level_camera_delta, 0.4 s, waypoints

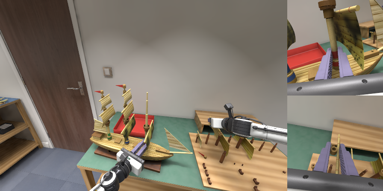R 429 415 556, 17 50 85, 98 -4 -17, 23. L 14 491 456, 54 9 83, 84 0 -55, 15. Base. Camera 623, 0 40 92, 100 0 0

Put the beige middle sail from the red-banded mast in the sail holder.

R504560501500500500477 L500500500500500500485 B500500500
